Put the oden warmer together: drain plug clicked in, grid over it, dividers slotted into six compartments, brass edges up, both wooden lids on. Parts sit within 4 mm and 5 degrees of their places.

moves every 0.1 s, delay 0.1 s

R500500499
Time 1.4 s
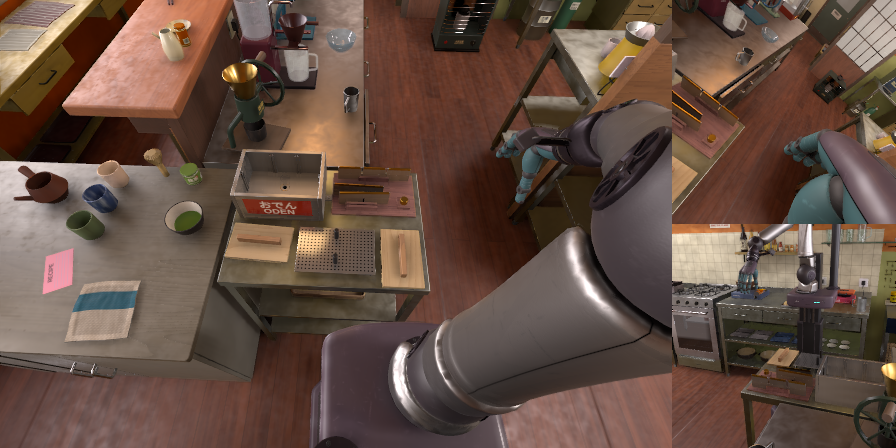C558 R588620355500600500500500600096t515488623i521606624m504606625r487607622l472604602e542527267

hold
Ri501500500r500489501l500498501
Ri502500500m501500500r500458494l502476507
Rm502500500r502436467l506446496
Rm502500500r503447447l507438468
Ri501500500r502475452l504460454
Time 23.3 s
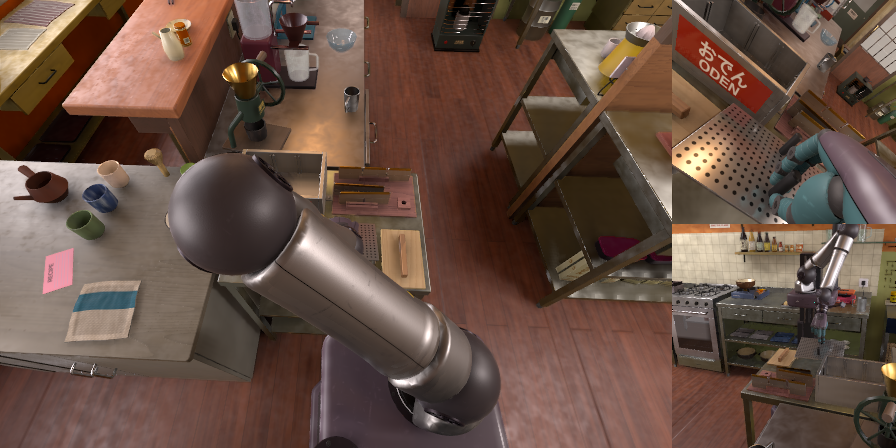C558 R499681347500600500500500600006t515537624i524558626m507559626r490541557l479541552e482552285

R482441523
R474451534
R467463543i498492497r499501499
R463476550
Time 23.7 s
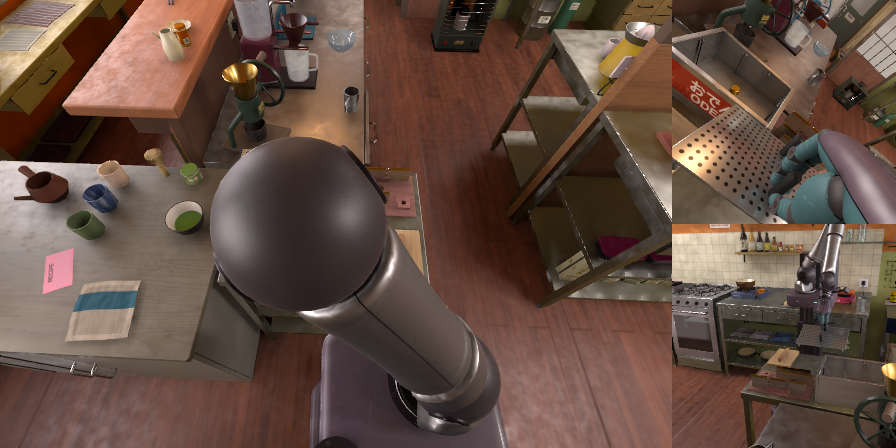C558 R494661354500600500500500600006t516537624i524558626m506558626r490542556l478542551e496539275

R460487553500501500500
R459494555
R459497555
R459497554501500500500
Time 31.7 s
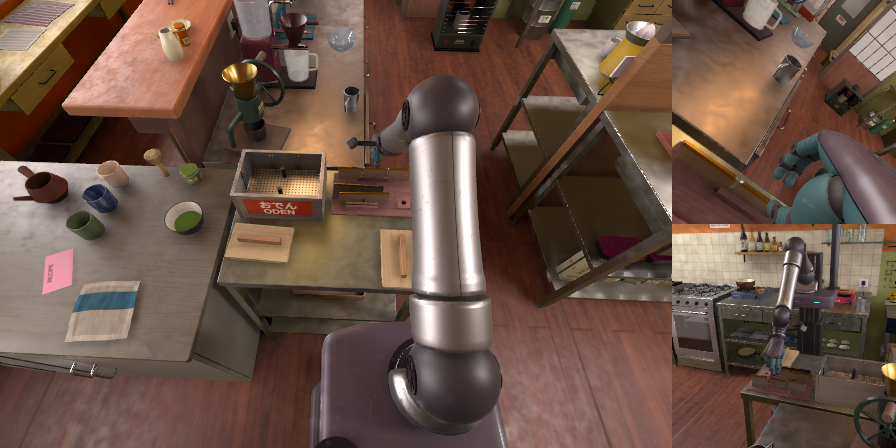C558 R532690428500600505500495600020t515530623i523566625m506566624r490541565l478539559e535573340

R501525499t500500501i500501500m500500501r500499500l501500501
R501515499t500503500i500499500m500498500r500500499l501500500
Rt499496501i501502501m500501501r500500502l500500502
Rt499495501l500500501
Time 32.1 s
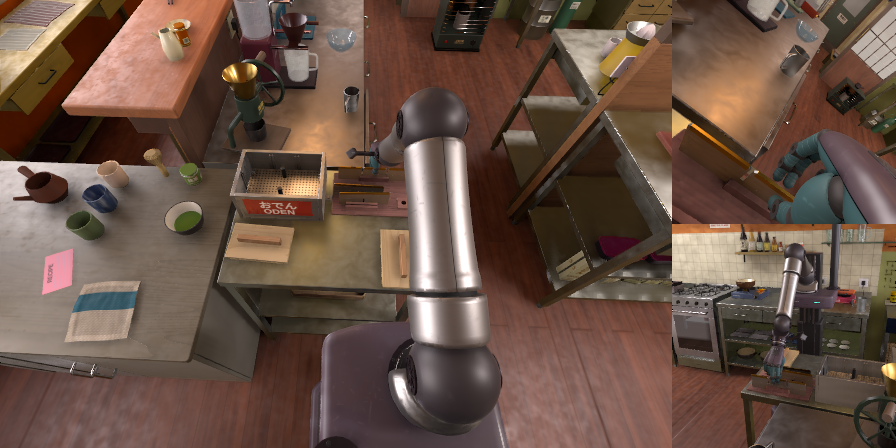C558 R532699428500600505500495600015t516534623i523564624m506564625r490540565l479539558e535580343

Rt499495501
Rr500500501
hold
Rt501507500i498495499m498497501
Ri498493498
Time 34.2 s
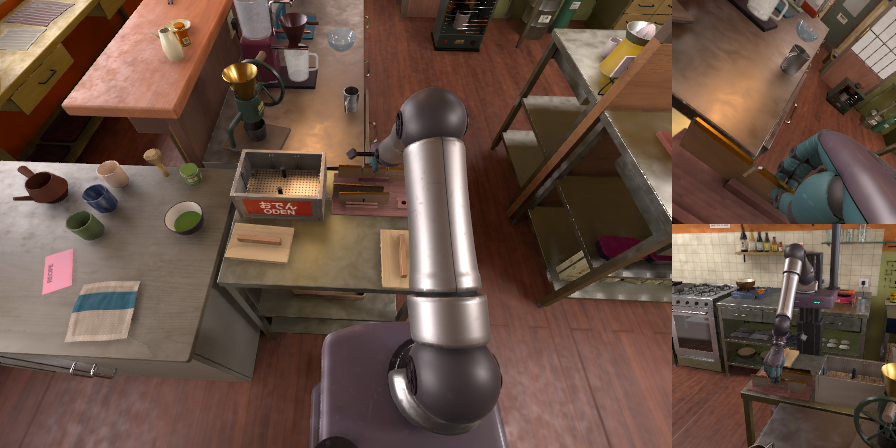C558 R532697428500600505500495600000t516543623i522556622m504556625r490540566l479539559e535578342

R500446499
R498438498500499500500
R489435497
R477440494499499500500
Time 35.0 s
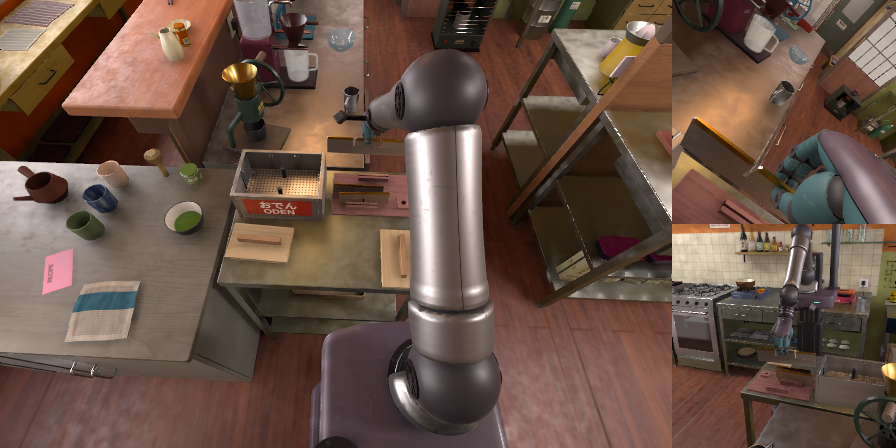C558 R518665425500600504499496600000t516543623i522556622m504556625r490540566l479539559e523557327

R434498484
R433499483499499500500
R434499484500499500500
R433499484500498500500e457509484
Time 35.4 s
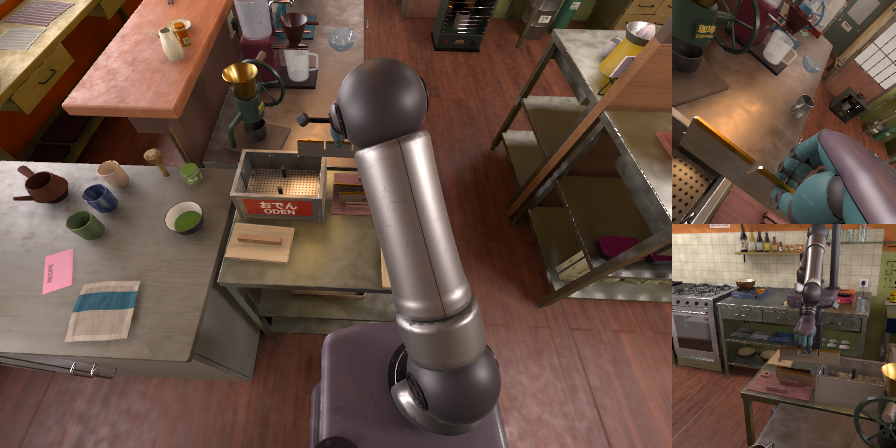C558 R498664420500600503498497600000t516543623i522556622m504556625r490540566l479539559e510557323

R434499484
R435499484
R437499484499499500500
R442501485
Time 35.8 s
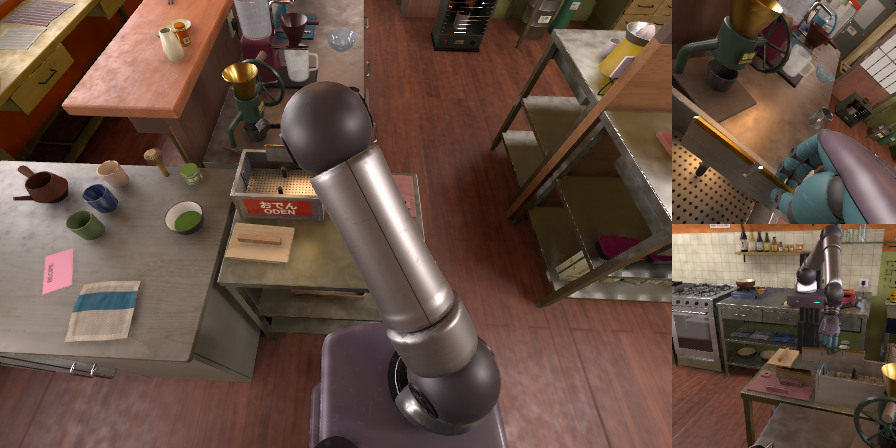C558 R476664415500600503496497600000t516543623i522556622m504556625r490540566l479539559e496560317

R454501488
R468502491
R483501495
hold
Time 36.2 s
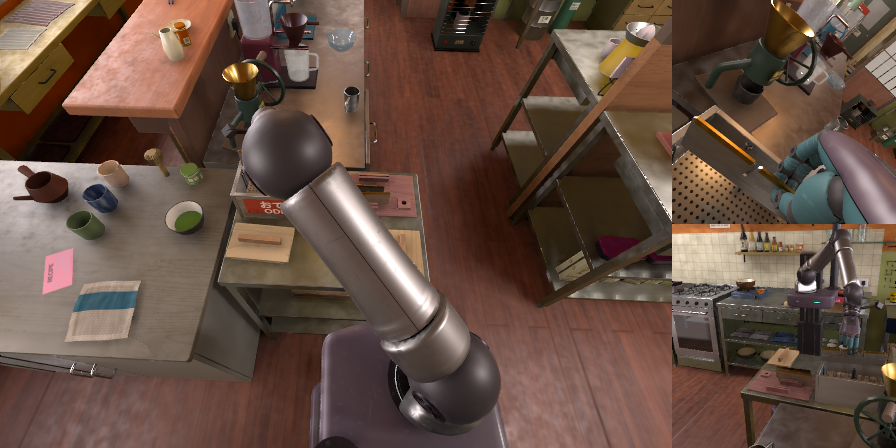C558 R458665411500600502496498600000t516543623i522556622m504556625r490540566l479539559e486565312

hold
hold
R501501498502501499500
R501503498503502496500
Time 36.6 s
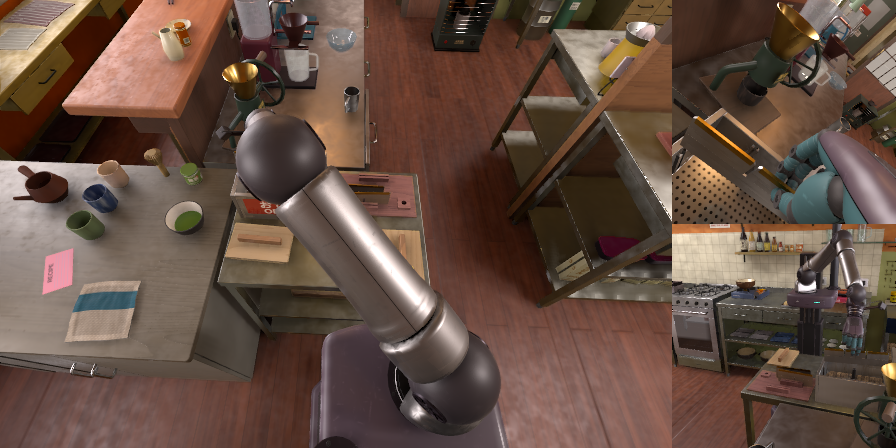C558 R456665411500600502496498600000t516543623i522556622m504556625r490540566l479539559e485566312

R500506497504503494500
R499506497505503493500
R499508497
R500510498
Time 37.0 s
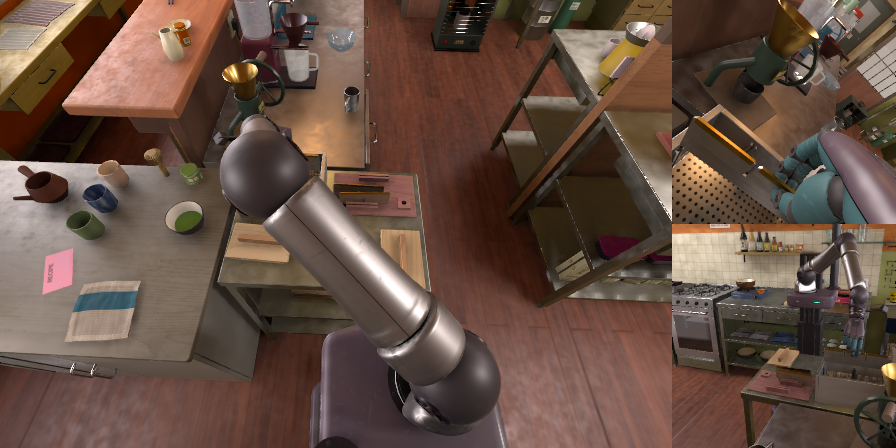C558 R456667411506600506498494600000t516543623i522556622m504556625r490540566l479539559e480569308

R500510499
R500510500
R500508499
R501508498501500502500
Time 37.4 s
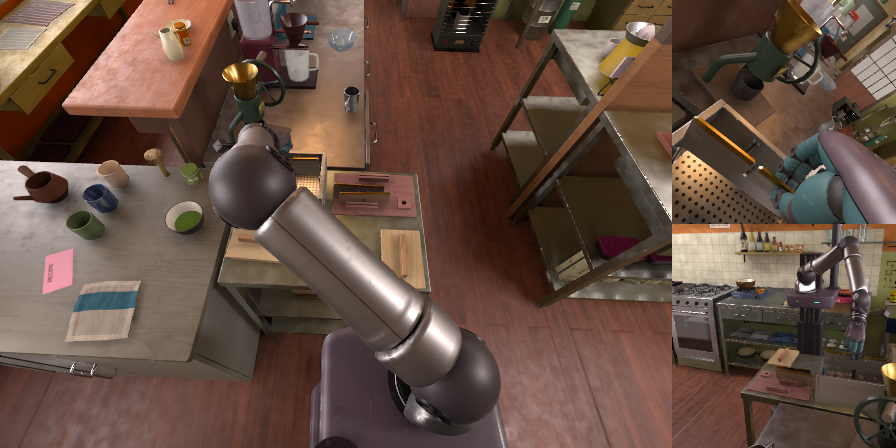C558 R456671411508599508499492600000t516543623i522556622m504556625r490540566l479539559e476573307

R503509498501500503500
R504509498501500504500
R504506499500500504500
hold
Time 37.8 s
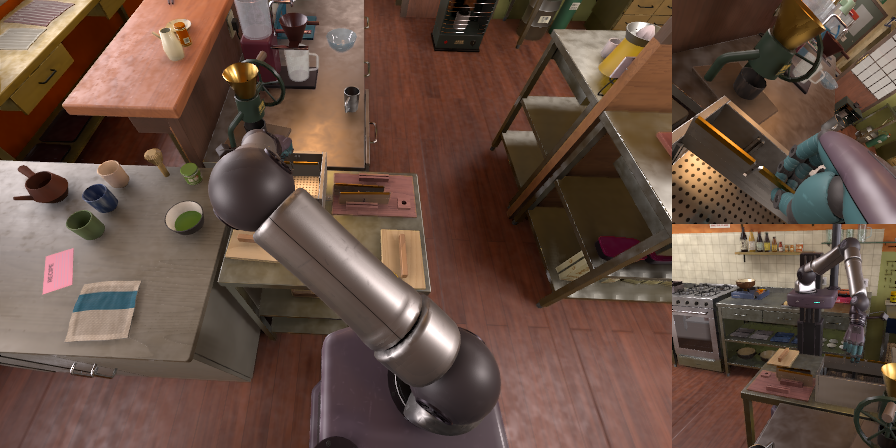C558 R456674410505599509499491600000t516543623i522556622m504556625r490540566l479539559e476574308

hold
hold
hold
R501503499
R501509499
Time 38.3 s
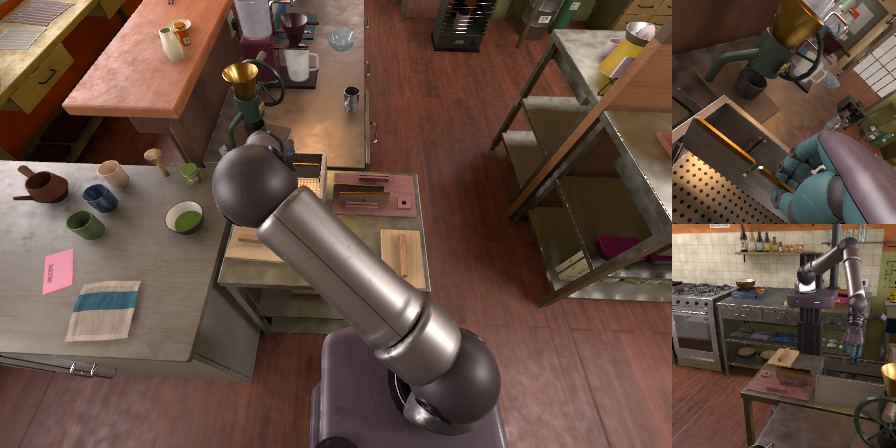C558 R456675410503600508499492600000t516543623i522556622m504556625r490540566l479539559e477574309

R501516499
R501520499
R501522499
R501521499
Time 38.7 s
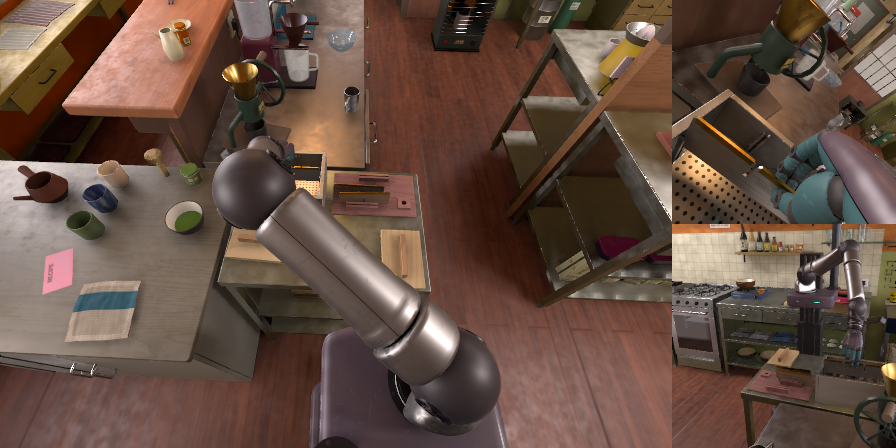C558 R457681410503600508499492600000t516543623i522556622m504556625r490540566l479539559e475579310

R501517499
R501512499
R501507498
hold
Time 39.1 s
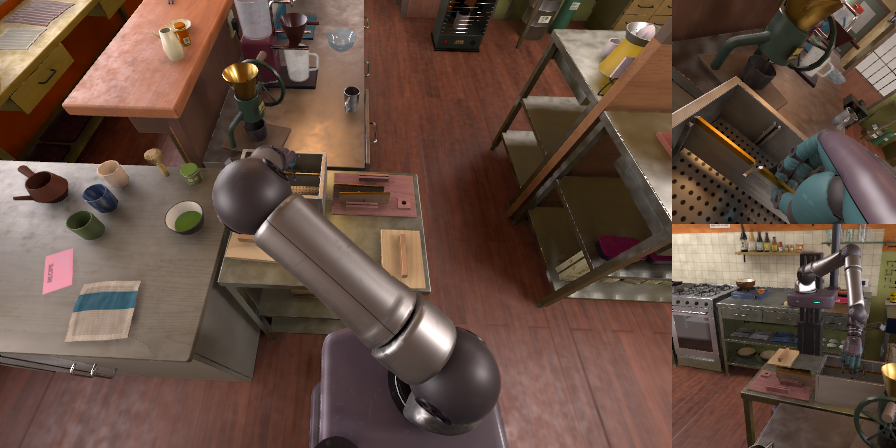C558 R457687410503600508499492600000t516543623i522556622m504556625r490540566l479539559e474583311

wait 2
R502499499t499502500i499495498m500497499
Rt500501500i500498500m500499500
Rt500499500i500501500m500501500
R501498499t500498499i500504500m500504500
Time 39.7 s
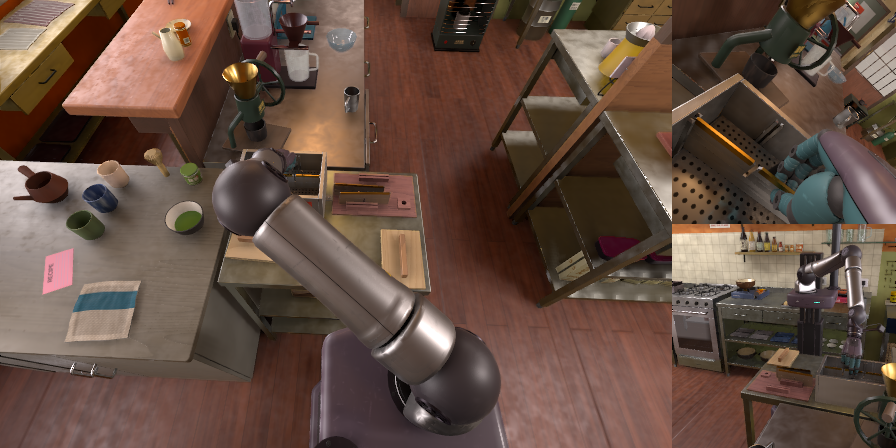C558 R457688410503600508499492600000t516541624i522556622m504556625r490540566l479539559e473583311

R501492499t500496499i500506500m499506500
R501483499
R506468498t500493501i501503501m500505500
R514457497501500500500t499493501i501501502m502503500
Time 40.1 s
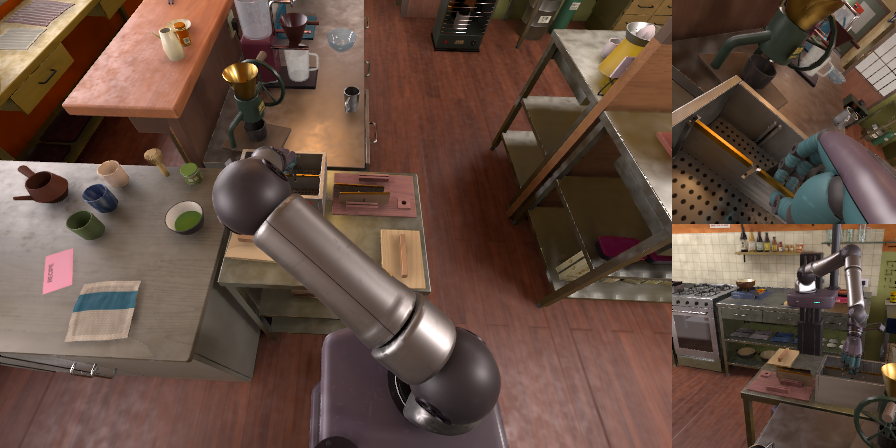C558 R457686410503600508499492600008t516538623i522562623m503561625r490540566l479539559e474581311

R532459495502499500500t499494501i501500502
R550470493502499501500t499496501i501500502m502501500
R563487491502499501500i501501501
R568498490t500498500
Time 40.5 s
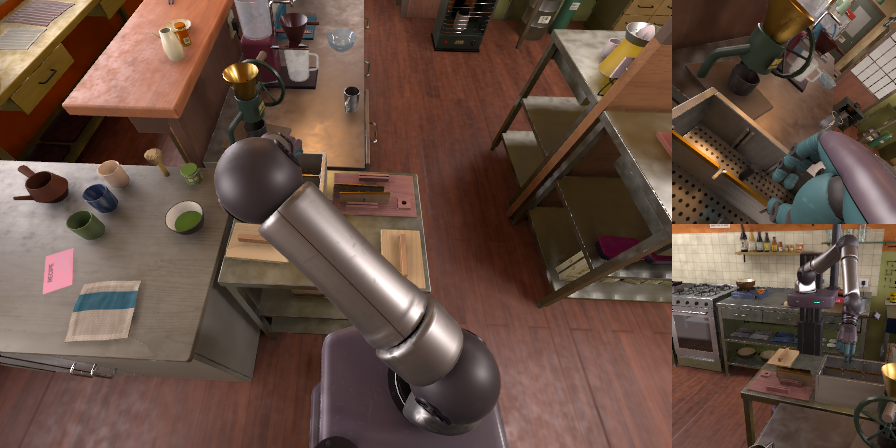C558 R465673410503599510498490599017t515531624i523563625m505564625r490540566l479539559e480569309

R568507489502499501500t500499500
R568510490
R568511490502499501500
R568511490
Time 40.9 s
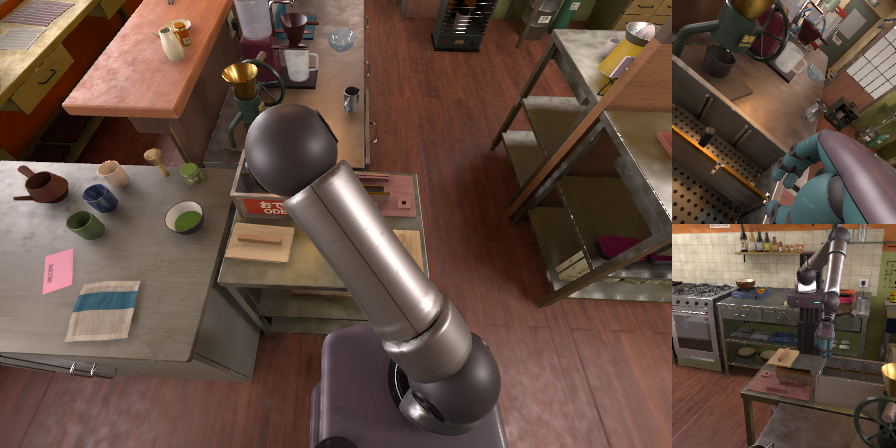C558 R490675406501599513498487599020t515529624i524564626m506564625r490540566l479539559e493561314

R569511490502499501500
R568512490e540497523
R565514490502499501500e538501523
R558516491e534505522
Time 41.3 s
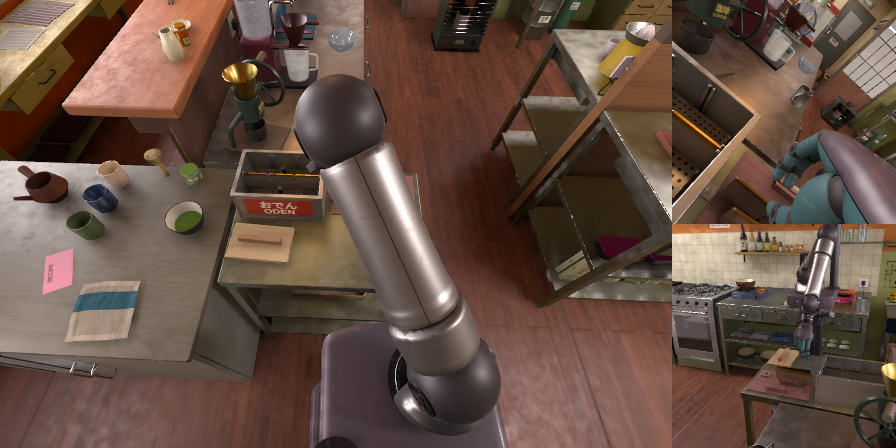C558 R510678404501599514497486599020t515529624i524564626m506564625r490540566l479539559e503559320

R544517493501500501500e525509520
R529516495
R514511497
hold
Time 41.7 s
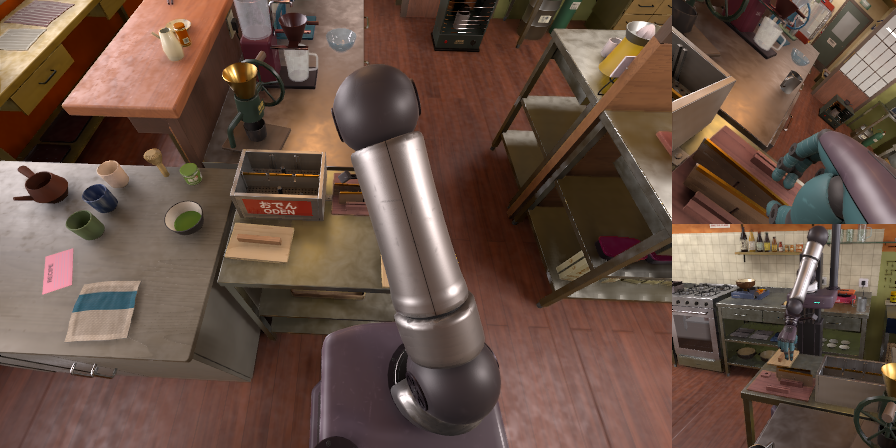C558 R526684402500599516497484599020t515529624i524564626m506564625r490540566l479539559e512561327

hold
hold
R501506499t500501500i500499500m500499500
R501513500t500505499i500497499m500498499r500500499
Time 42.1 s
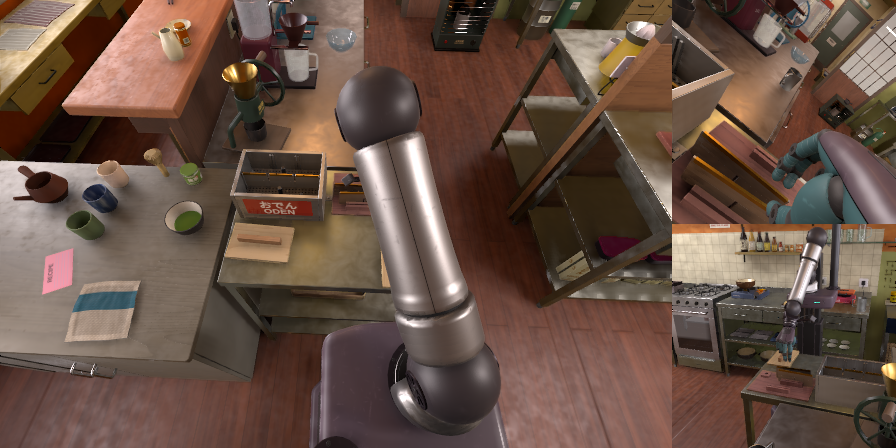C558 R527686402500599516497484599020t515529624i524564626m506564625r490540566l479539559e512562328

R501520500t500503500i500497500m500497500r500500499
R501522500t500505499i500497499m500498499
R501522499t501509498i499495499m500496499r500500497l500500497
R501521499t500501500i500499500m500499500r500500501l500499500
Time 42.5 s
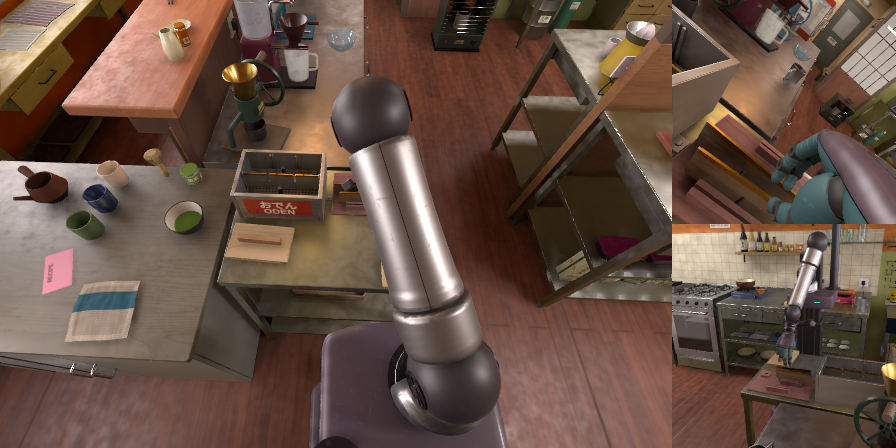C558 R527693402500599515497485599010t515535623i524560625m506561624r490540565l479539559e511568332

R501518499t501504499i500498500m500497500r500500499l500500499
R501515499t500497501i500501501m500501501r500500502l500500502
R501510499t500496501i500502500
hold
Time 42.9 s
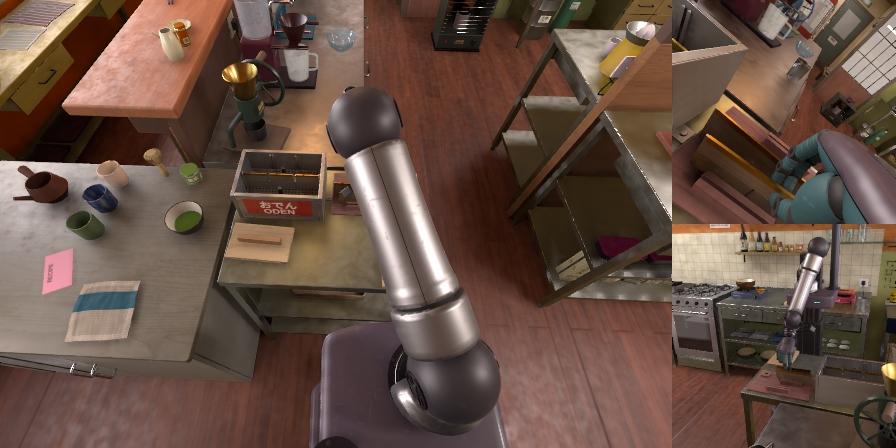C558 R528699402500599516497484599009t516536623i523559625m506560625r490540566l478539559e509573334

hold
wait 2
Rt500507500i498493498m499496500
hold
Rt501508499i498493498m499496500
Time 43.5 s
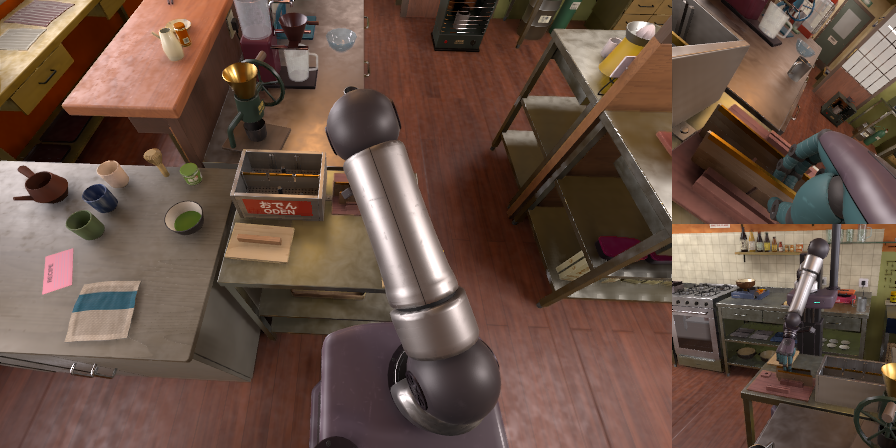C558 R528699402500599516497484599008t515536624i522558624m505559625r490540566l478539560e509574335

Rt501508498i499493497m499495498
Rt502511496m499495498
Rt502512496i499493497
Rm500495499
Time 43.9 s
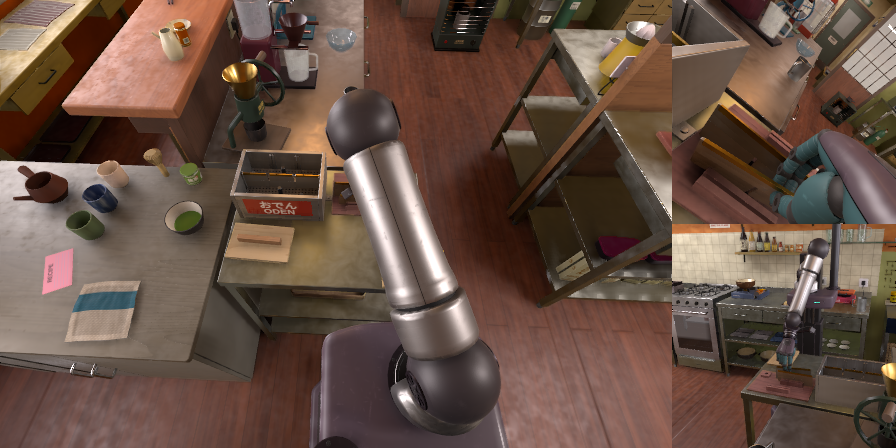C558 R528699402500599515497485599000t516540624i521554623m504555624r490540566l478539560e509574335

hold
hold
Rm501494497
hold
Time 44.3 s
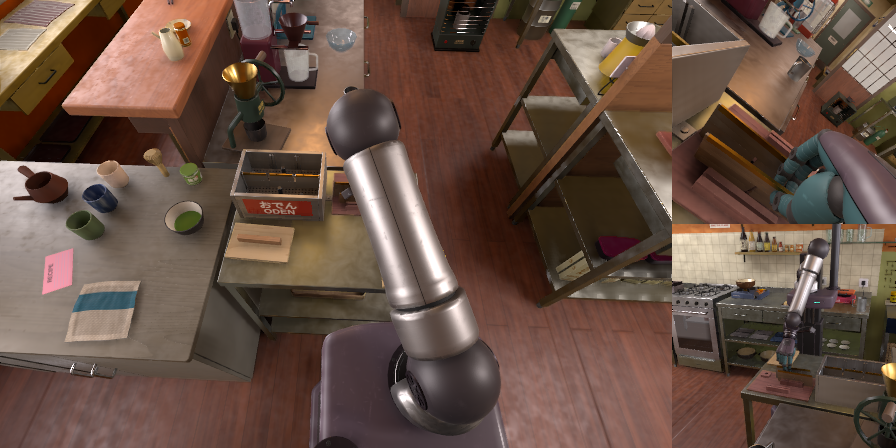C558 R528699402500599515497485599000t516540624i521554623m504554625r490540566l478539560e509574335

hold
R500492499
R500483499500499500500
R501472499500497500500
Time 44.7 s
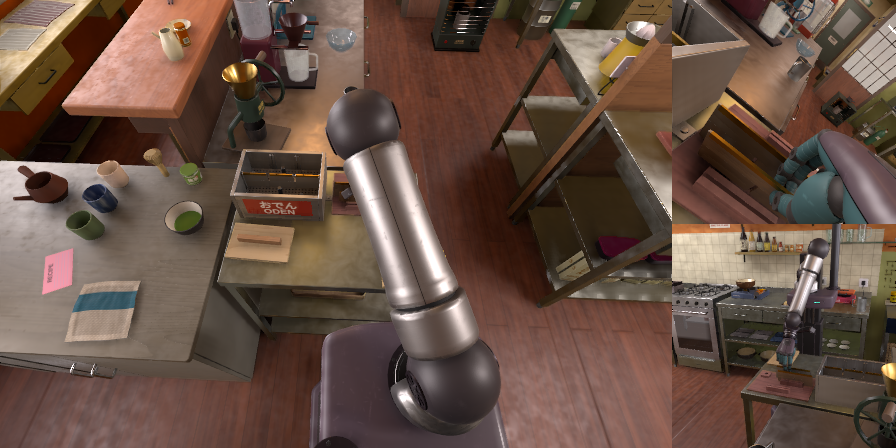C558 R528699402500599515497485599000t516540624i521554623m505553624r490540566l478539560e509574334

R501465499500493500500e520470487
R500460499500487501500e533465487
R498458500499482501500
R497458500499478501500
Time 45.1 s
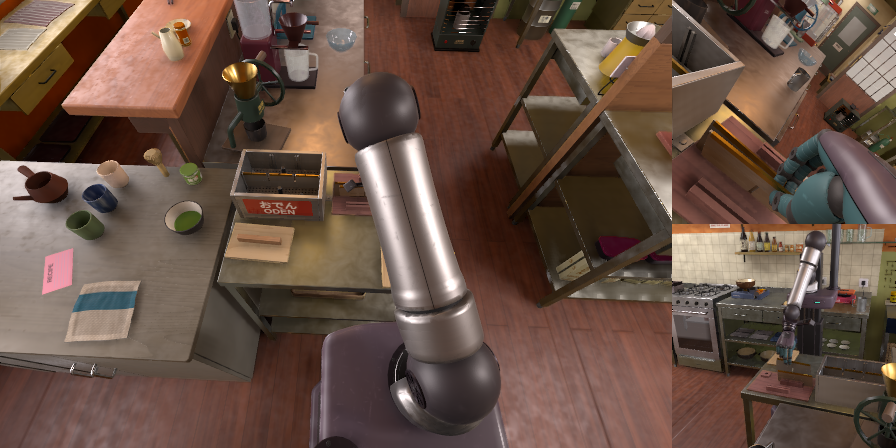C558 R527687402498599515487485598000t516540624i521554623m505552624r490540566l478539560e519561329

R494460502499476501500
R489464503500475501500
R485467504500476501500e535486489
R481471504500476500500
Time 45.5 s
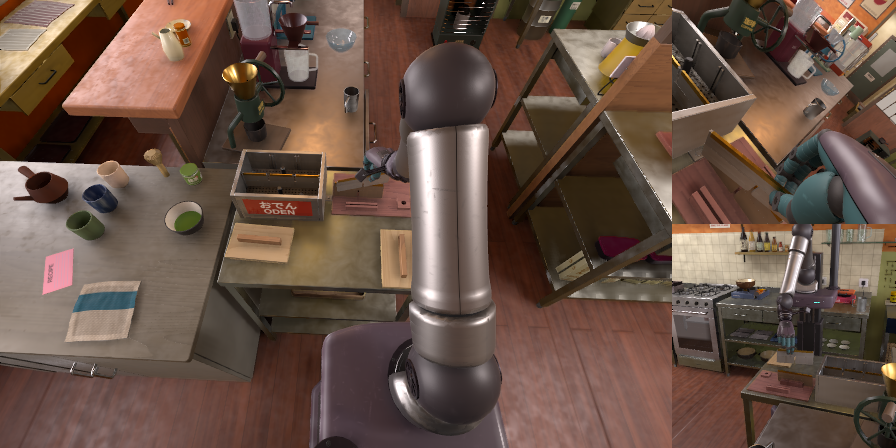C558 R524674403494599513461485591000t516540624i521554623m505552624r490540566l478539560e535553325

R478476504499476500500
R474480505499475500500
R471484506498475501500
R466489507498475500500
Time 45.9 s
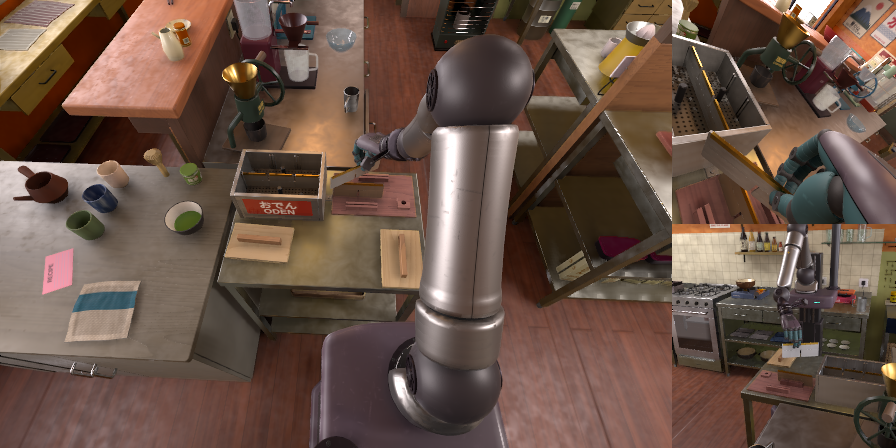C558 R517667404491599511440486579000t516540624i521554623m505552624r490540566l478539560e537551324

R464492507499476500500
R460495508499476500500
R458497509499476501500
R455498510499476501500
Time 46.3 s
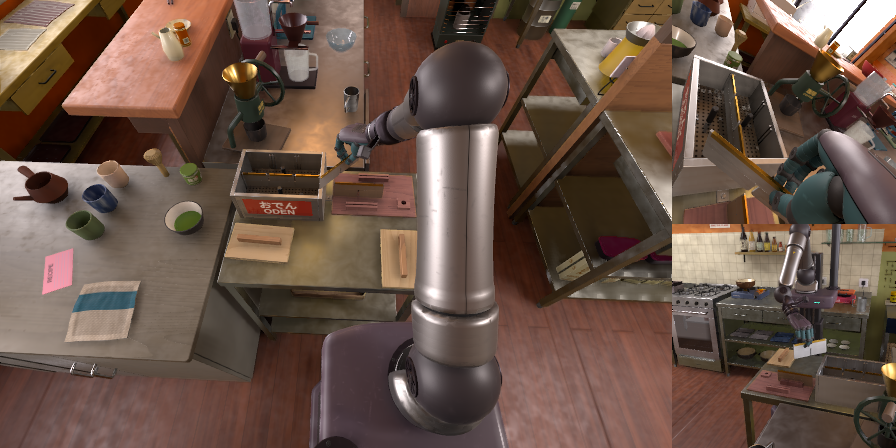C558 R505664407489599506420487559000t516540624i521554623m505552624r490540566l478539560e532555327

R455499510499476501500
R455499509500476501500
R456500509500476501500
R458500509500476501500
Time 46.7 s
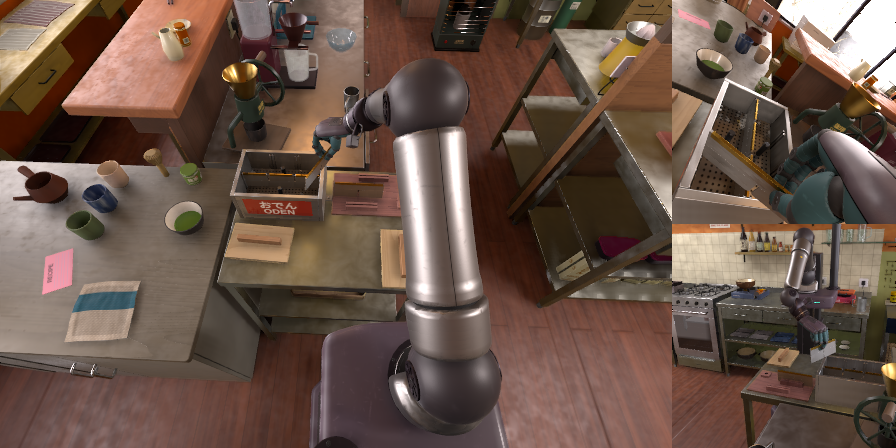C558 R490664410487599501407487534000t516540624i521554623m505552624r490540566l478539560e526563333

R460499509499477501500
R465499508499478501500
R471500506499480501500
R477501505500486500500
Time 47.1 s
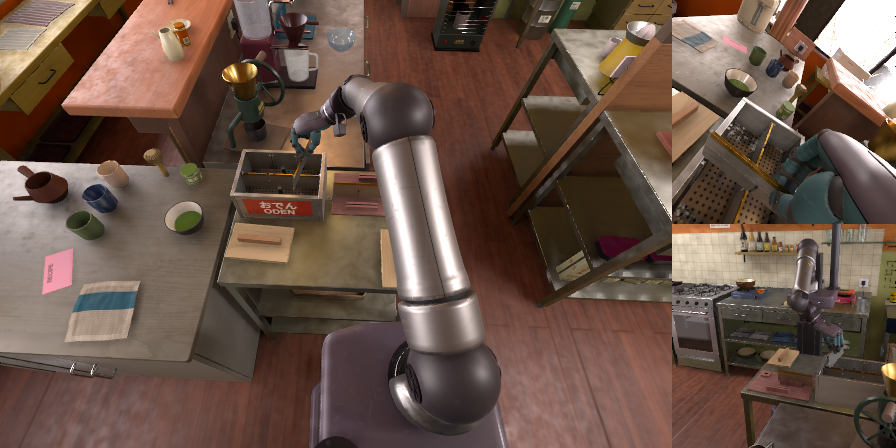C558 R475664413487599497401487508000t516540624i521554623m505552624r490540566l478539560e520576339

R480502503
R487501502
R494500500
R500499499500500501500
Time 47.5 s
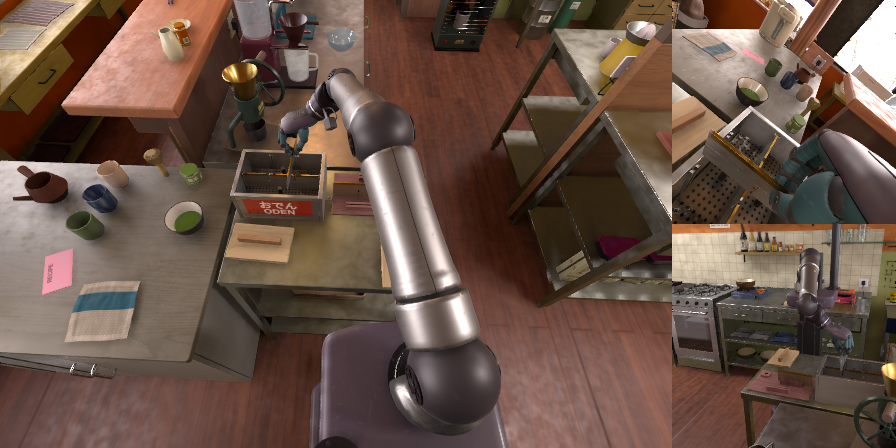C558 R468665415488599495401487495000t516540624i521554623m505552624r490540566l478539560e517585342

hold
hold
hold
R500499499501499498500
